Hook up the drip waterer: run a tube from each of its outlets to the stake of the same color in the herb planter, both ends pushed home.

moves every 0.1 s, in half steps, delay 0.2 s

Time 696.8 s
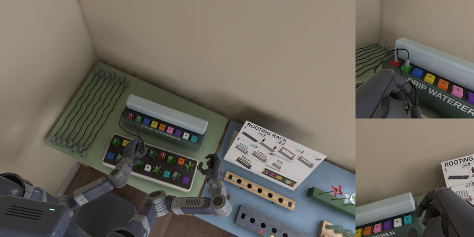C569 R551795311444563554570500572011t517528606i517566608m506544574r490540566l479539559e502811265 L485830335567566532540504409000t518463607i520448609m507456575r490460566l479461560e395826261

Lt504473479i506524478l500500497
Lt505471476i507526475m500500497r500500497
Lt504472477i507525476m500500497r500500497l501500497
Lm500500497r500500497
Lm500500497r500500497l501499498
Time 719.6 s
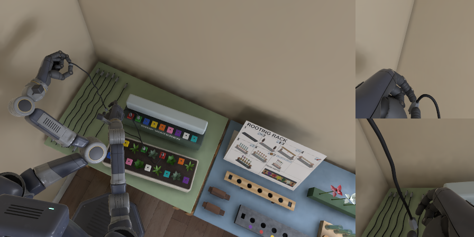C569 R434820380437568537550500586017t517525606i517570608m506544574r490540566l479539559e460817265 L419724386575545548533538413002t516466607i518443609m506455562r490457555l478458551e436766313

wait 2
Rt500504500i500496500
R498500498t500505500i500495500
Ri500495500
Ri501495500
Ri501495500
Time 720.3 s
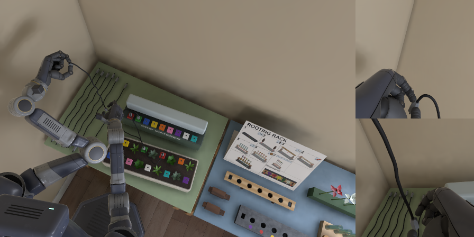C569 R434821380437568537550500586013t517527606i517567608m506544574r490540566l479539559e459817265 L419724386575545548533538413002t516466607i518443609m506455562r490457555l478458551e436766313

Rt500501500i501495500
Rt500502500i500495500
Rt500504500i500495500
Rt500504500i500495500
Rt500502500i500499500
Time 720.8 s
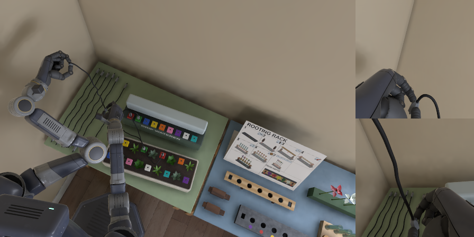C569 R434821380437568537550500586006t517531606i518559608m506544574r490540566l479539559e459817265 L419724386575545548533538413002t516466607i518443609m506455562r490457555l478458551e436766313

Rt501505497i501494496m500500499r500500499l500500499
Rt502511493i503489492m500500497r500500497l500500497
Rt502516491i504484489l501500497
Rm500500497r500500497
Rt502516492i501483489m500500497r500500497l501501498
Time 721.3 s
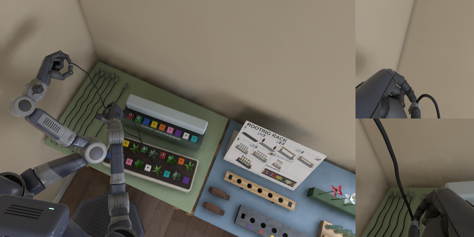C569 R434821380437568537550500586001t518534606i521557608m507544572r490540564l478539558e459817265 L419724386575545548533538413002t517466607i518443609m506455562r490457555l478458551e436766313

Rm500500497l501501498
Rm500500497r500500497l500501498
hold
Rm500500497r500501497l500500498
hold
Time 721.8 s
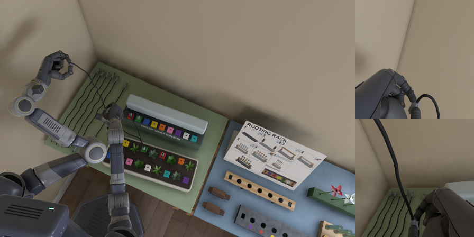C569 R434821380437568537550500586002t518534606i518557608m507544568r490540560l479540555e459817265 L419724386575545548533538413002t517466607i518443609m506455562r490457555l478458551e436766313

Rt501517490i504482488m500500497r500501498l500501498 L500504496
L499520494498500500500
L499538492494498499500
Rt502518489i504482487m500501499r500501499l500501499 L497552490492498497500
L497562488492498497500e506538472
L497576486490498499500
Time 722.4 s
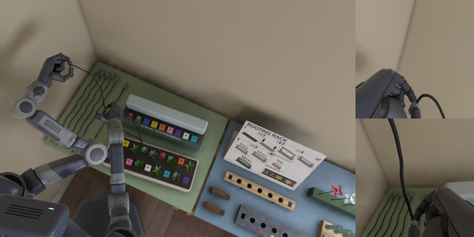C569 R434821380437569537550500586002t518534606i518557609m507544564r490541557l478541552e459817265 L419729385575545548534536413002t517466607i518443609m506455562r490457555l478458551e437770312

Rr499501499 L495586484488498499500
L493594483488496497500
R504498496502502500500 L495596484488496497500
R513496491500506500500 L495598484486496499500e494556447
R523492484500512500500 L496598482486498499500e493552445
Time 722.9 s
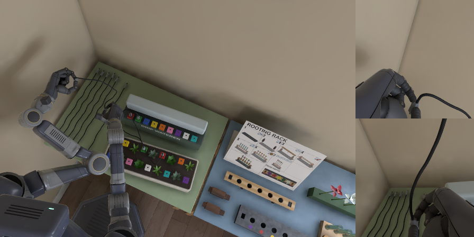C569 R434821380437568537550500586002t518534606i519557609m507545563r490542556l478542551e459817265 L417754381575548545537525411002t517466607i518443609m506455562r490457555l478458551e436787299

R534490479500518500500 L496598482486498497500e479564446
R542490476498524500500 L495598484486496497500e459578444
R550490474498528500500 L495598484486496499500
R555486471498530500500 L495594484488496499500
R559486467496532500500 L495586486488496499500
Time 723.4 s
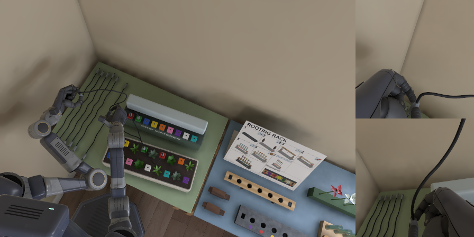C569 R443819375444569546564501577002t518534606i519557609m507545563r490542556l478542551e459820260 L416781377575552541540513409002t517466607i518443609m506455562r490457555l478458551e429805284

R563486465496534500500 L495578486490498499500
R563486467498534500500 L497570488490498497500e484518458
R561486467498534500500 L497560490492498497500e491510467
R563486467496536500500 L499548490494498499500
R563486467496536500500 L499534492
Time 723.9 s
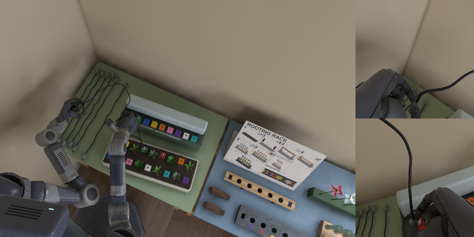C569 R459816368458570558583502556002t518534606i519557609m507545563r490542556l478542551e459822256 L415802374575554538543504410002t517466607i518443609m506455562r490457555l478458551e423812272

R561484469498534500500 L498516496498500500500
R561486469498534500500e490496503 L498504498498500500500
R561486469496534500500
R552494476496530500500
R543514492498524500500
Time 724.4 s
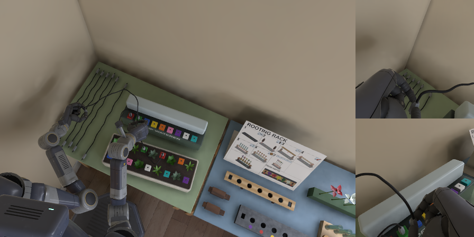C569 R477812360479571567597504526002t518534606i519557609m507545563r490542556l478542551e458822255 L414810373575555537544500410002t517466607i518443609m506455562r490457555l478458551e422813268

R528534506500518500500
R511544517
R500544520
R498538518
R497526514
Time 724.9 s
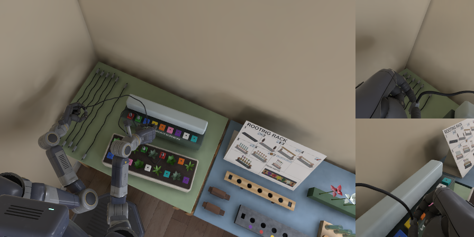C569 R487819360493572569600504506002t518534606i519557609m507545563r490542556l478542551e458822255 L414810373575555537544500410002t517466607i518443609m506455562r490457555l478458551e422813268

R497512506
Rt502517490i504481486r500501500
hold
hold
hold
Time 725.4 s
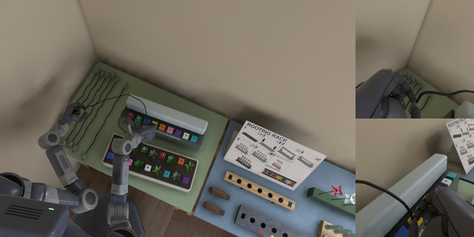C569 R487824363493572569600504507002t518534606i519557609m507545563r490543556l478542551e459822255 L414810373575555537544500410002t517466607i518443609m506455562r490457555l478458551e422813268

R499508506500498498500
R498516518500498496500
R498522526503496494500
R498526528504496494500
R498526524502496496500
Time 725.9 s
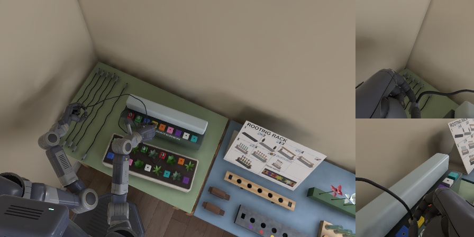C569 R486826365493572569600502507002t518534607i519557609m507545563r490543556l478542551e459821256 L414810373575555537544500410002t517466607i518443609m506455562r490457555l478458551e422813268

R496522522
R497518516
R499516510
R500514504
R500510500502500500500
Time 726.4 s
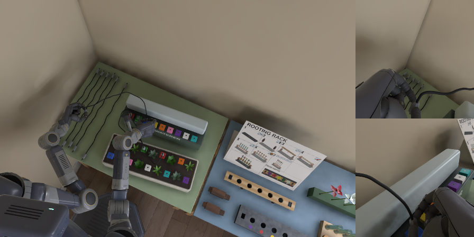C569 R486832372493572569599500510002t518534607i519557609m507545563r490543556l478542551e459820258 L414810373575555537544500410002t517466607i518443609m506455562r490457555l478458551e422813268

R500508498
R500506498
hold
hold
R500508498
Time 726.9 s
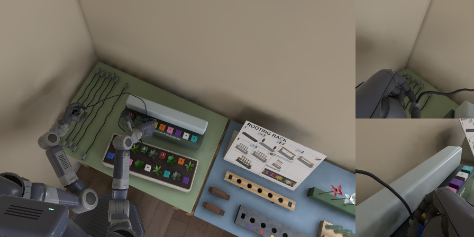C569 R486835373493571570599499510002t518534606i519557609m507545563r490543556l478542551e459820258 L414810373575555537544500410002t517466607i518443609m506455562r490457555l478458551e422813268

R500510498500498500500t501520488i504479484
R498512496506494497500
R498514496509492493500i505478483
R500514498494498496500
R500510500480508502500
